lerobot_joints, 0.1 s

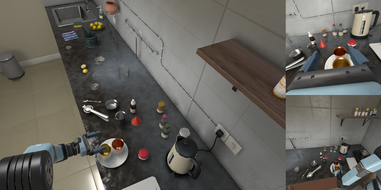R joints -46 18 21 135 -97 76 -31, 562 343 171, 94 -20 -26, -20 -98 4, 94. Camera 402 -161 1100, 46 49 -74, 75 -66 3
{"j1.pos": -45.5, "j2.pos": 18.5, "j3.pos": 20.6, "j4.pos": 134.9, "j5.pos": -96.8, "j6.pos": 76.3, "j7.pos": -31.4, "grip.pos": 100}

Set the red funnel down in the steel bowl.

{"j1.pos": -40.1, "j2.pos": 13.0, "j3.pos": 20.1, "j4.pos": 130.0, "j5.pos": -94.4, "j6.pos": 63.2, "j7.pos": -44.7, "grip.pos": 100}
